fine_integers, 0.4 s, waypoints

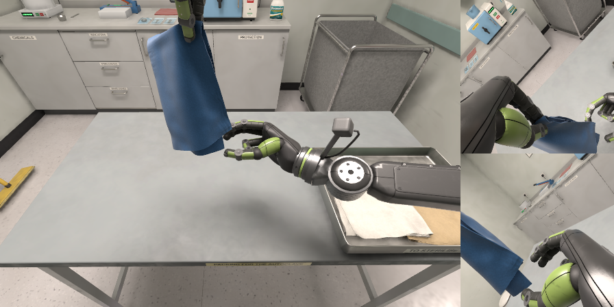R 442 0 1045, -5 100 -9, 100 5 1, 41, tips 15 19 124, 24 74 125, 7 75 125, -10 40 66, -22 39 60. L 458 53 1249, 1 0 -100, -97 25 -1, 0, tips 13 -36 125, 17 -51 125, 6 -50 126, -10 -43 56, -22 -42 51. Base. Head 0 44. Camera 105 0 1342, 72 0 -70, 0 -100 0
44247,-28,104454,-12315,-13037,-11390,4092,1509,1863,12407,2384,7442,12494,653,7469,12528,-992,3997,6585,-2166,3867,5982,45818,5252,124866,-19157,24859,-79,0,1327,-3628,12507,1726,-5089,12546,570,-4990,12618,-1050,-4313,5579,-2186,-4165,5089,0,0,0,3,7693

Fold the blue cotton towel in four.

44115,1627,104255,-12323,-13033,-11390,4083,1485,1807,12428,2371,7483,12492,619,7491,12532,-999,3997,6562,-2143,3860,5983,45762,5175,124900,-19109,24905,-61,0,1897,-6843,11034,1974,-3681,11943,474,-3469,11725,-1073,-4346,5551,-2112,-4077,5165,36,65,-3,3,7697
